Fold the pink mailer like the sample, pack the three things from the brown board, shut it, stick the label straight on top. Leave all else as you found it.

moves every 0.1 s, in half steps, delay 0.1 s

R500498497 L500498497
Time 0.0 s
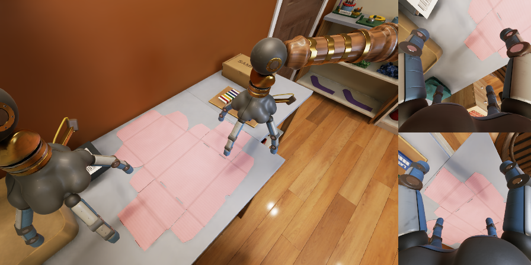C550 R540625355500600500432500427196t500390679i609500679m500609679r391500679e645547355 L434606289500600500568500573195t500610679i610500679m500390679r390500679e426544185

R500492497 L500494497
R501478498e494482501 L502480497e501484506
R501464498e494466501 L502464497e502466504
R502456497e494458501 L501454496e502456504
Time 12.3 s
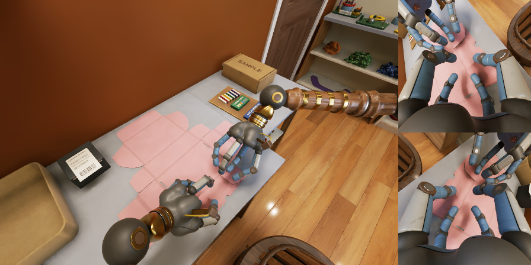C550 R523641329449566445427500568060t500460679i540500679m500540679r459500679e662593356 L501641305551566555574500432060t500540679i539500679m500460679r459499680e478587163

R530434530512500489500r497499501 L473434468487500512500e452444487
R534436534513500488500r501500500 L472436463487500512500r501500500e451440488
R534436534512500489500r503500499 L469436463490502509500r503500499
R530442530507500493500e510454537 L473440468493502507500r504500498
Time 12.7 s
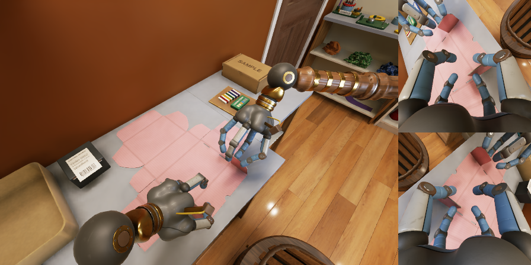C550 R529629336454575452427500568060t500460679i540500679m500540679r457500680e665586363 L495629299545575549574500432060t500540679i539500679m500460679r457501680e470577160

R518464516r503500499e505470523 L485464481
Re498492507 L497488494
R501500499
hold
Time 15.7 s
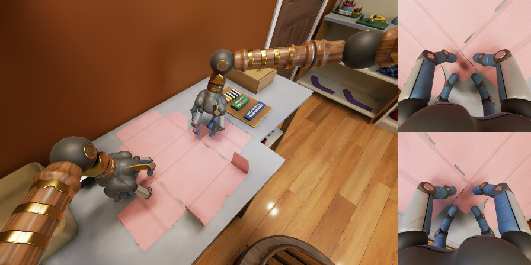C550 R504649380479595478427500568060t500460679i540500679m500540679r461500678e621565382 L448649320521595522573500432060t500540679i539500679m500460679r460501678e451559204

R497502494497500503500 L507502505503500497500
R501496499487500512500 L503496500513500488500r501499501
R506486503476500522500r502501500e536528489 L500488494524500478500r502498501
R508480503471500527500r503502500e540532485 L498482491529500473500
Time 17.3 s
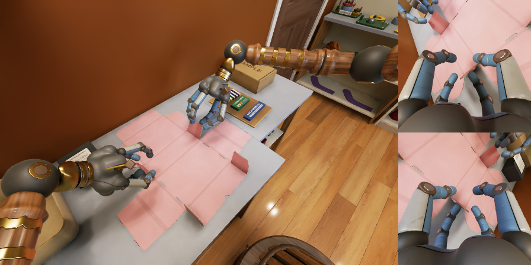C550 R497631373453572449427500568060t500460679i540500679m500540679r475500673e629575377 L455631328547572551573500432060t500540679i539500679m500460679r476499673e457571195

R462526453r484499507 L544524541r483501507
R466534460496500504500r485499505 L537534537504500496500r486500505
R475538466488500511500r490500502 L530538527510500491500r490500503
R484540477488500514500 L522540518515500489500r493500502
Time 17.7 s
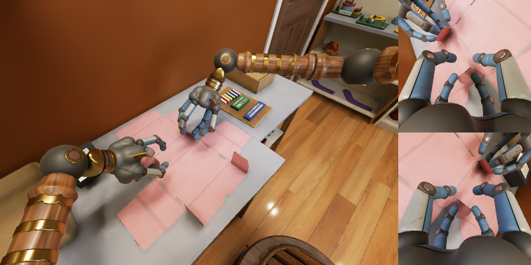C550 R489636365453572449427501568060t500460679i540500679m500540679r461500679e624577375 L463636336547572550573500432060t500540679i539500679m500460679r462500679e459572201

R492538486490502512500 L515538511513500491500
R498524491 L508524503
R501504499499500501500r497500501 L501504499r496500501
R510478507504498496500e499478520 L493478490496500504500e483480496
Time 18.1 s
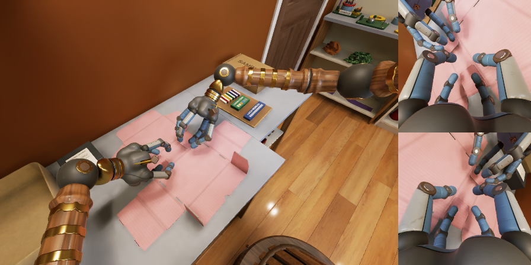C550 R487642361448565445427500568060t500460679i540500679m500540679r460500679e622584369 L466643339552565556573500432060t500540679i539500679m500460679r461500679e464580203

R519450521509500492500e511460536 L483450478491500508500e467458484
R530432530513500488500r498499501 L473432468488500511500
R535432533513500488500r501500500 L470434462487500512500r501500500
R534434531510500491500r504500499 L470434465490500509500r503500499
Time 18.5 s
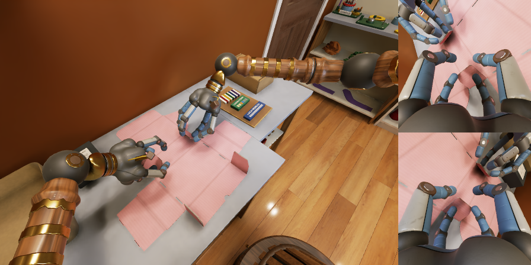C550 R490634366452571449427500568060t500460679i540500679m500540679r456500680e625577375 L462635335548571552573500432060t500540679i539500679m500460679r456500680e458573199

R530440530507500493500 L472440469491500505500r504500499e474454489
R519464518r503500499 L485462481
R505488506 L496488493
hold
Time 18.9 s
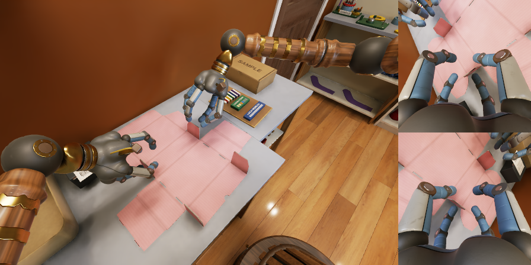C550 R496623372456577453427499568060t500460679i540500679m500540679r459500679e630570380 L456623329544577547573500432060t500540679i539500679m500460679r459500679e453564194

R501498499
L501498499
R501500501501494499500t500505500i495500500m500495500r506500499 L510498499501506504500
R495502507507480496500t500510500i490500500m500490500r512500499 L527500497505516512500
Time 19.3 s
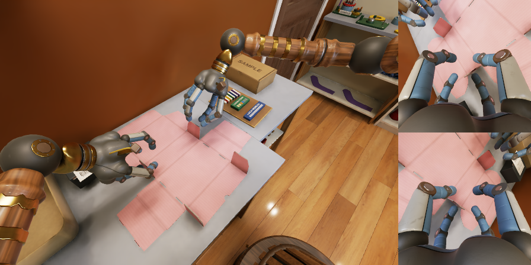C550 R496623372456576453427500568060t500460679i540500679m500540679r460500679e629570380 L456623329544576547573500432060t500540679i539500679m500460679r460500679e453564194

R490502509510472496500t500512500i488500500m500488500r513500500e440460517 L538502497508524517500
R487500509510470496500t500512500i488500500m500488500r512500500 L541502497508528520500
R490500512512468495500t500506497i491500496m500491496r508500496 L543502496508528520500
R491500511512468495500t500501500i499500500m500499500r502500500 L545502496509528519500
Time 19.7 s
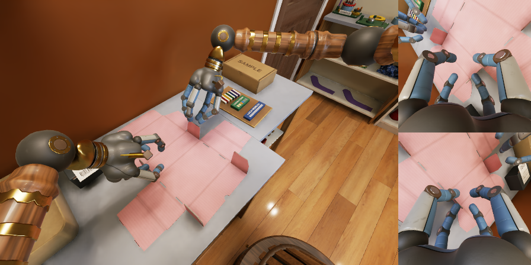C550 R495624374467580451416498554037t500472679i529500679m500529679r472500679e620563383 L463624328542579544561511421060t500540679i539500679m500460679r460500679e453563195

R490500509512470495500t500502500i497500499m500497499r504500499 L543500496508528517500e495492510
R490500509512470495500t500511495i485500493m500485493r515500493 L543502496506528519500e492488512
R490500509512468495500t500500501i501500501m500501501r500500501 L543502496508528520500e494490511
R490502509512468495500t500502499i497500499m500497499r503500499 L544502498509526519500
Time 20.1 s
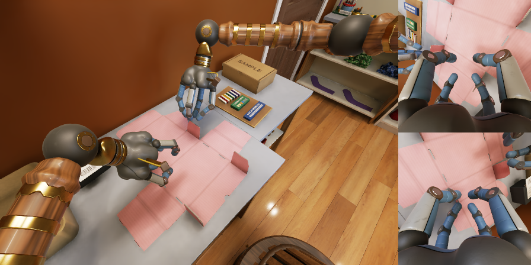C550 R493624377482585451405498532025t500478677i522500677m500522677r479500677e606556384 L472625327540583540540523411060t500540679i539500679m500460679r460500679e452562195

R490502509510472496500t500506497i491500495m500491495r509500495 L544504498508524517500
R491502508510474496500t500499501i502500501m500502501r498500501 L548508499506522516500
R494504508509478498500t500503499i495500498m500495498r505500498 L555516501504514513500
R498508504506484497500t500493504i510500506m500510506r489500506 L563528507502502509500
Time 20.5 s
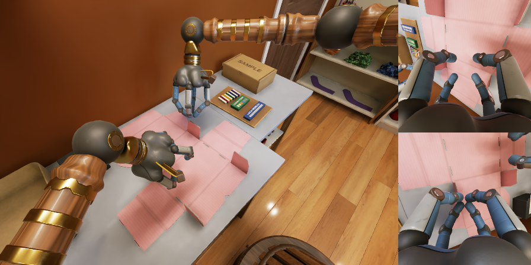C550 R490625379496589455400500509012t500483675i514500673m500514673r487500673e594550382 L481626327535586538519533408060t500540679i539500679m500460679r460500679e452561196

R500510503504492499500 L570540511503490506500e516530515
R501512501r492500504 L576550514501482501500e525542518
R501516499 L576554514500480500500e532552520
R503522497 L570552514500480500500e535552520
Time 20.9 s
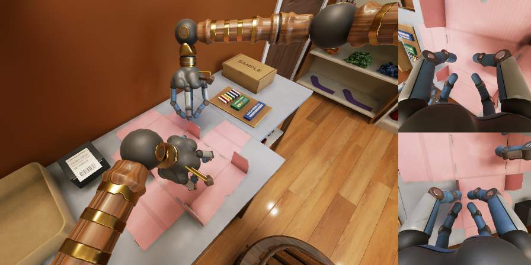C550 R490628380500590457400501502027t500477678i523500679m500523679r477500679e590549381 L496635330529587541522535409060t500540679i539500679m500460679r460500679e455568199

R501528499 L552544512501484501500
R501538499 L528534504501492501500
R502546496e478514485 L509528498
R503550497 L500524497
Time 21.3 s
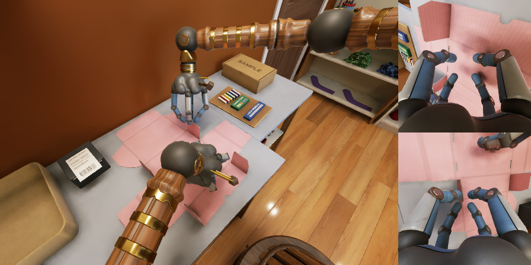C550 R490634380500590457400501502028t500476679i524500679m500524679r476500679e588552379 L507645332524587544532536412060t500540679i539500679m500460679r460500679e462577201

R501538499 L501518499
R501518499 L500516500
Lt500504502
R501500501 Lt500505503r498503501
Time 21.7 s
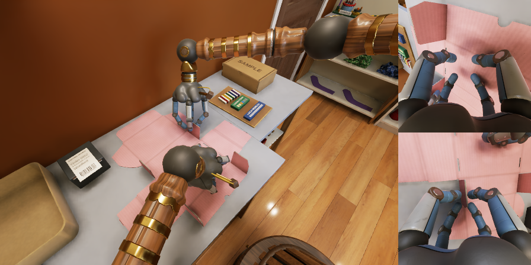C550 R490642380500590457400501502028t500476679i524500679m500524679r476500679e586554377 L507648332524587544532535412056t500536677i539500679m500460679r462498678e463578201

Lt500506503r498504501
Rt500505500i495500500m500495500r505500500 Lt500507503r497504501
Lt500507504
R501498499t500505500i495500500m500495500r506500500 Lt500508504r497505502
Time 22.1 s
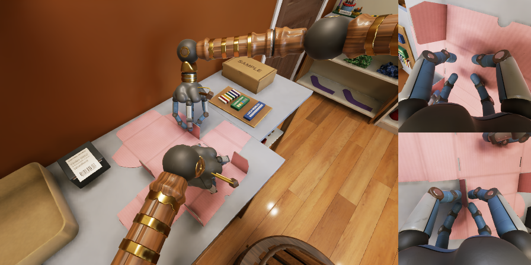C550 R490643380500590457400501502027t500477679i523500679m500523679r477500679e586554377 L507648332525587543532534412056t500536677i539500679m500460679r462498678e463578201

Rt500505500i494500500m500494500r506500500 Lt500509504r496505502
Rt500505500i495500500m500495500r506500500 Lr496505502
Rt500505500i494500499m500494499r506500499 Lt500510504
Rt500505500i494500499m500494499r506500499 Lr495505502
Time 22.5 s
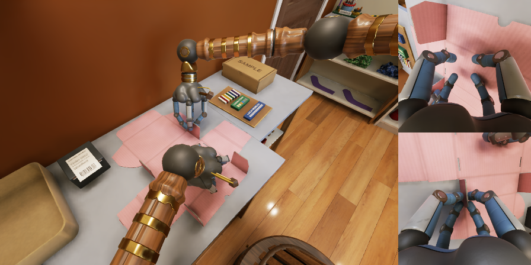C550 R490643380500590457400501502013t500484679i517500679m500517679r484500680e586554377 L507647332525587543532534412057t500537678i539500679m500460679r462499678e462578201

Rt500500499i497500500m500499500r506500500 Lt500511505
Rt500504497i494500496m500493496r507500496
Rt500509495i487500492m499487492r513500492 Lr494505502
R501500499500498500500t500513493i482500488m499481488r518501487 Lt500512504
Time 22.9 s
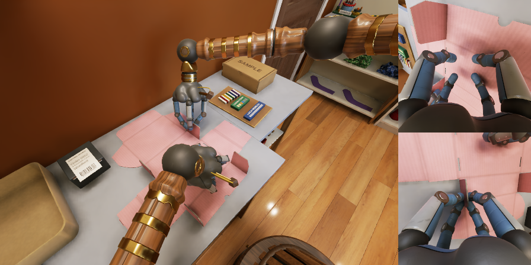C550 R490642380500590457400501502010t500486679i514500680m501515680r487499680e586554377 L507647332525587543532534412058t500537678i539500679m500460679r462500679e462578202

Rt500511494i483499490r517501489
Rm499483490 Lt500513504
L500516500r493503502
Lt500513504
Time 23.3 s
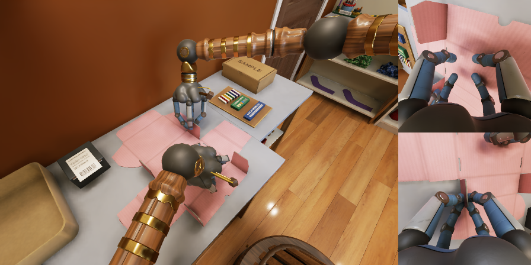C550 R490643380500591457400501501006t500488678i512501678m501513678r488499678e586554376 L507647332525587543532534412058t500538678i539500679m500460679r462501679e462578202

hold
Lt500514504
R503492494503500503500 Lr492502502
R510486491507500507500 Lt500514504
R516480485511502512500 Lt500514504
R519478482511502515500 Lr492501502
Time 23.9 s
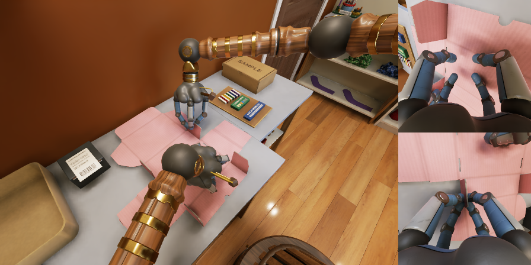C550 R491641379497592461400497501006t500488678i512501678m501513678r488500678e590555378 L507647332525587543532534412059t500539678i539500679m500460679r462501678e462578202

R521480481511500515500 Lt500514504r491501502
R521486478511498515500i484497490m497484490r516501490e557504518
R522488474511500515500 Lr490500503
R522488474509500513500
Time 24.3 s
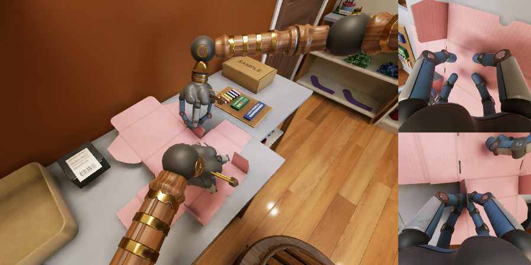C550 R494638377486595471401485500005t500488678i512501678m501513678r489499678e605556384 L507647332525587543532534412060t500539678i539500679m500460679r462501678e462578201

R524490473511498512500 Lr490500504
R524494473511498512500 Lr489499504
R525498471509500513500 Lt500512504
R525500471509500513500i484496490m496485491r516503490
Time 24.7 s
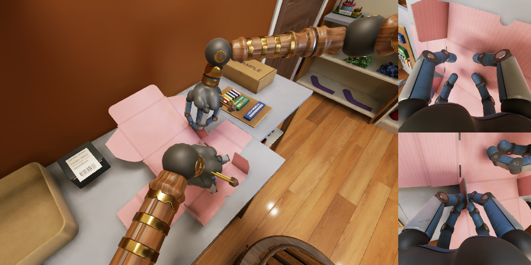C550 R499636373476595482403475498005t500488678i512501678m501513678r489499678e618558386 L507647332525587543532534412060t500540678i539500679m500460679r462501678e462578202

R525502471509498513500 Lr488499504
R524504473509498513500 Lr488499504
R524506473509500513500 Lt500511504
R524508473509500513500e541516492 Lr488499504
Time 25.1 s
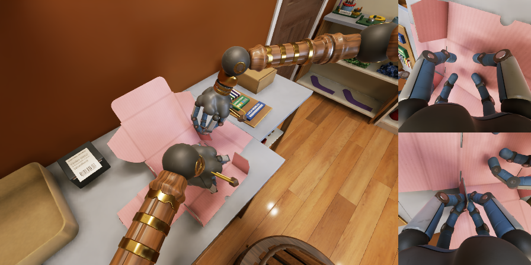C550 R503636369465593491406465495005t500488678i512501678m502512678r489499678e630562385 L507647332525587543532534412060t500540678i539500679m500460679r461501679e462578202

R524510473511498512500e540518490
R522514474511498512500e537524485
R521516475508498512500i484495490m494485491r516504490 Lt500510504
R521518475508498512500 Lr489499503
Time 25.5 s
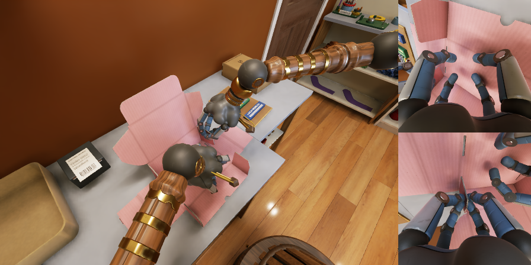C550 R507638365456590500411456491005t500488678i512501678m502512678r489499678e640566383 L507647332525587543532534412060t500540678i539500679m500460679r460500679e462578202

R519522477509500513500
R518526478511500512500 Lt500510504
R516528479511498512500
R516530479511498512500 Lt500509504
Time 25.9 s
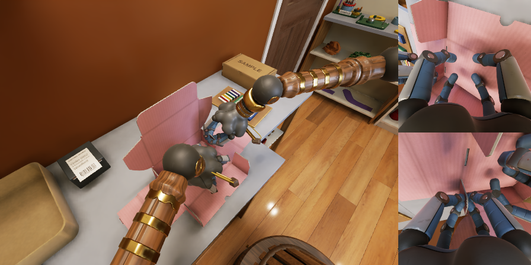C550 R511641361446584508416448487005t500488678i513501678m502512678r489499678e649573377 L507647332525587543532534412059t500539678i539500679m500460679r460499679e462578202

R513528482508498509500t501509495i484493490m493485492r516505491
R511526485t500508495i485497490m499482490r516500490
R502516493493498493500 Lr490501503
R488502505482498481500
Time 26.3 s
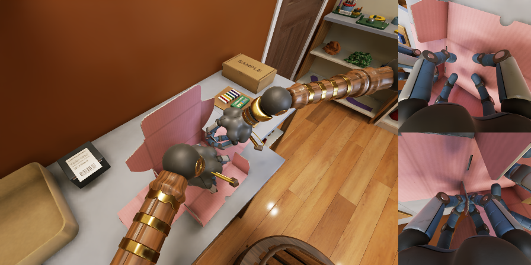C550 R512642361441580513419443483005t500492676i511506677m500516679r488502678e655579372 L507647332525587543532534412059t500539679i539500679m500460679r460499679e462578202

R477486516476500473500 Lt500509503
R468474524474500472500 Lr490502503
R465476530474498472500i485497491m498484490
R463482534474498475500e412444535 Lr491502503
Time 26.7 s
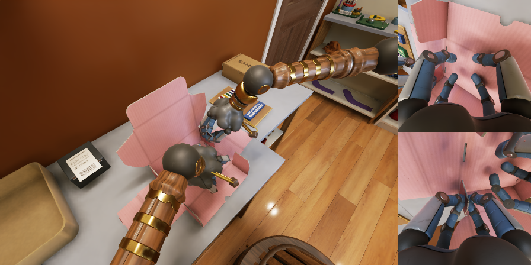C550 R508638364457590499410457492005t500490676i511504677m501514679r489499677e643569381 L507647332525587543532534412059t500539679i539500679m500460679r460499679e462578202

R460488537476500476500
R459492538477500475500 Lr491502503
R465492530481500479500 Lt500508503
R480494513 Lr491503503
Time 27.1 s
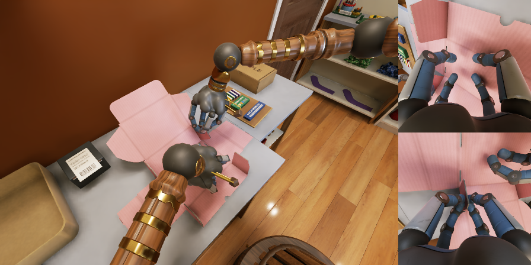C550 R500636371475595482403474497005t500490677i511504677m500514679r489499677e624559386 L507647332524587543532534412059t500539679i539500679m500460679r459499679e462578202

hold
hold
Lr492503503
Rt500508496i488497493m499486492r513501492
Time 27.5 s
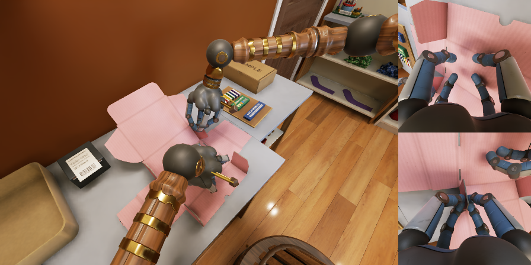C550 R499636372477595480403476498005t500490677i511504677m500514679r489499677e619557386 L507647332524587543532535412059t500539679i539500679m500460679r459499679e462578201

Rt500503498i495499497m500494497r506500497
Rt500499500i501500500m500501500r499500500
Rm500501500 Lr493504502
Rt500499500i501500500m500502500r498500500
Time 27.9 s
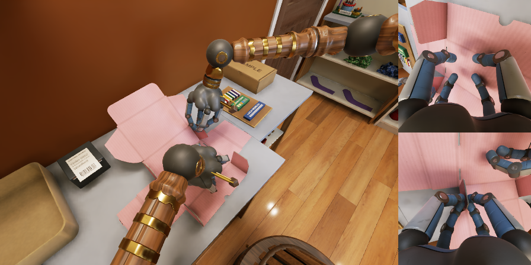C550 R499636372477595480403476498009t500488677i513504678m501516680r488499678e619557386 L507647332524587543532535412059t500539679i539500679m500460679r459499679e462578201

Rt500498499i501500499m500502499r498500499 Lt500508502
R501500499499500499500t500496499i504500499m500504499r495500499 Lr494504502
Rt500490500i510498500m499508499r492500500
Rt500490502i510497501m499506500r492500501
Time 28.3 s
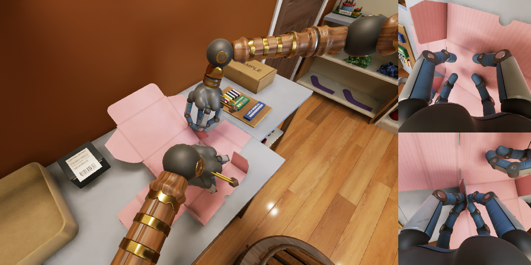C550 R499636372477595479403476498015t500485676i515504677m501519679r484499677e619557386 L507647332524587543532535412059t500539678i539500679m500460679r459499679e462578201

Rt500493502i507497502r494500502 Lt500508503r494505503
hold
Ri501499501 Lr495505502
Rr499501500
Ri500499500
hold
Rr499500500 Lt500508504r496505503
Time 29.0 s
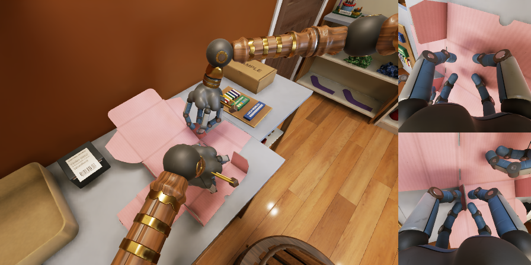C550 R499636372477595479403476498028t500476679i524500679m500524679r477500679e619557386 L507647332524587543532535412059t500539678i539500679m500460679r459499679e463578201

hold
hold
R499500501 Lr496506502
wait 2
Lr497506501
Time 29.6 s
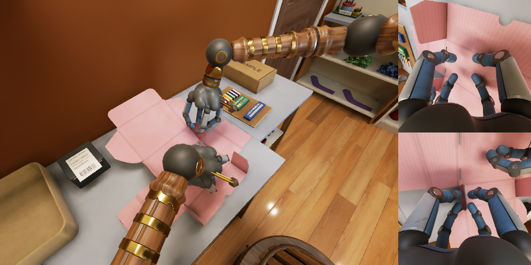C550 R499636372477595479403476498028t500476679i524500679m500524679r476500679e619557386 L507647332524587543532535412059t500539679i539500679m500460679r459499680e462578201

hold
R501484499 L501514499t500509502
R504448496501500501500e505476512 L500502500
R513428488503500503500e518468516 L499492501501502499500r497506501
R534442466505500506500e541482512 L495490507501508499500t500507502
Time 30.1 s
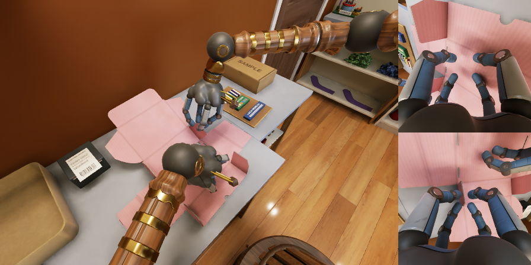C550 R499629372476595480403475498028t500476679i524500679m500524679r476500679e620555387 L506646333524587543532535412062t500542679i539500679m500460679r459503680e462578202

R555466447508500509500e562500505 L492492512501512501500t500503501r499500500
R566482436511500512500e575514499 L488494516501514501500t500499500r502496499
R571490432509500513500e577520492 L487496518500516500500t500494499r503495499
R572494431509500513500 L486498521501516499500t500493498
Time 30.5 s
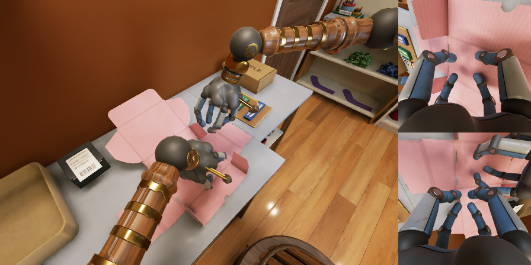C550 R511622361469594487405468496028t500476679i524500679m500524679r476500679e633554389 L504645336528587541524535409066t500546681i539500679m500460679r458503680e460575205

R572496431511500512500 L485500519501514499500
R571498429511498512500 L485500519500514500500
R568504432509498510500e562522479 L488500516501514501500e492482532
R565520438505500506500e553522478 L494504511501510501500
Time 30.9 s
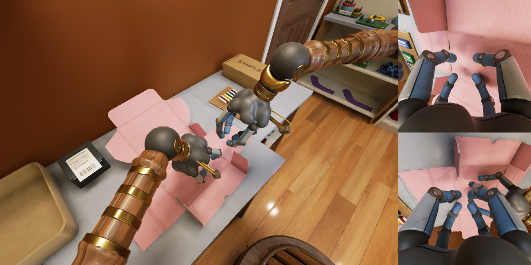C550 R526621346459591495409459493028t500476679i524500679m500524679r476500679e651560385 L501645340533587538513535407060t500540679i539500679m500460679r460500679e459571211

R559536443503500503500 L496508504500504500500
R550548451 L497510500
R537554463 L500510497
R519554480 L500510497
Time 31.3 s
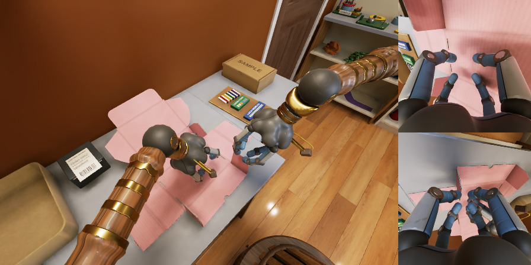C550 R538629335457590497410457492028t500476679i524500679m500524679r476500679e663566379 L501647342534586537510535407059t500539678i539500679m500460679r460500679e458570214

R506552495 L500512497
R501552499 L499514499t500502501r500501500
R500542500 L500514500t500503502r499502500
R500520500 Lt500505502
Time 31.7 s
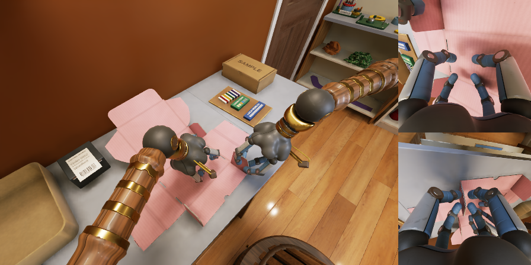C550 R540641333457590497410457492028t500476679i524500679m500524679r476500679e666571375 L500647341534587536511535407057t500536677i539500679m500460679r462498678e458570214

R500504500 Lr498503501
Lt500506503
Lt500507503r497504501
Rt500504500i496500500m500496500r504500500 Lt500507504
Ri495500500m500495500 Lt500508504
Rt500504500i495500500r505500500 Lt500509504r496504502
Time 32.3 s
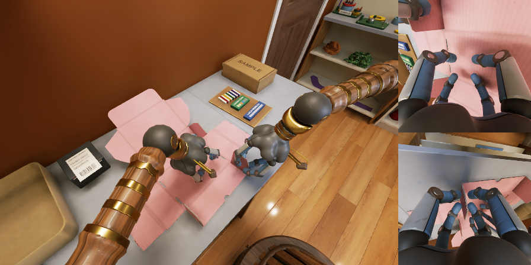C550 R540643333457590497410457492027t500477679i523500679m500523679r476500679e666572374 L500647341534587536510534407057t500537677i539500679m500460679r462499678e458570215

Rt500504500i495500500m500495500r505500500
Rt500504500i495500500m500495500r505500500 L501514499t500510504
Rt500504500i495500500m500495500r505500500 Lt500510504r495503502
Rt500504500i494500500m500494500r505500500 Lt500511504
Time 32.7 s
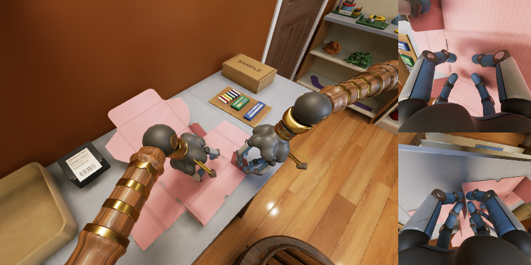C550 R540643333457590497410457492016t500482679i518500679m500518679r482500679e666572374 L500647341534587536510534407057t500537678i539500679m500460679r462500678e458570215

Rt500504501i494500500m500494500r506500500
Rt500505500i499500499m500496499r501500499 Lt500512504r494503502
Rt500503498i494500496m500494496r506500496
Rt500507495i487500492m500488492r513500492 Lt500513504
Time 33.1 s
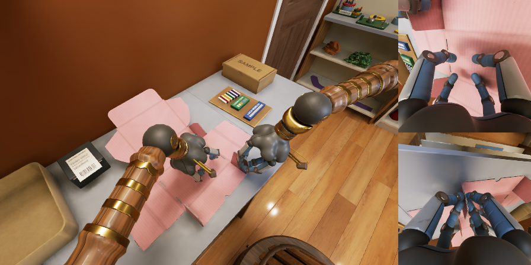C550 R540642333457590497410457492009t500486680i514500680m500514680r485500680e666572374 L500647342534587536510534407057t500537678i539500679m500460679r462500678e458570215

Rt500511492i481499488m499482488r519501489 Lr493503502
Rr517501490 Lt500514504
Ri483499490r516502491
Lt500514505
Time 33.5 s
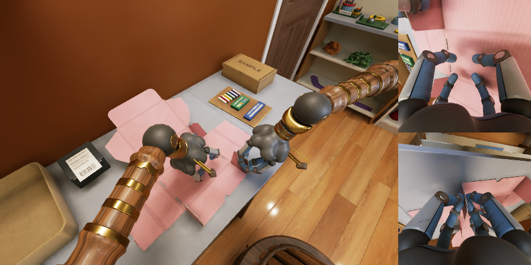C550 R540643334457590497410457492005t500487678i512500678m500512678r487498678e666572374 L500647342534587536510534407058t500538678i539500679m500460679r462501678e458570215

Rr516503491 Lr492502503
Rm500484490 Lt500514505r492501503
R496494501496500496500 Lt500515505
R484482512488500487500 Lr492501503
R472470523480498478500 L502516496503500500500r491500503
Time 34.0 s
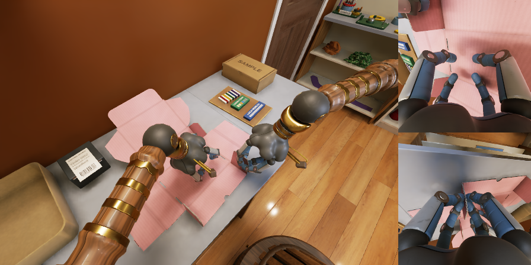C550 R538641335462592494408461494005t500487678i512501678m500512678r488498678e662570376 L500647342534587536510534407059t500538678i539500679m500460679r461501679e458570215

R465470530477498475500i484498490r516505490
R460474534477500475500
R459480538478500476500 Lt500515504
R457486539477500478500i484497490m499484490r515507491 Lr491500502
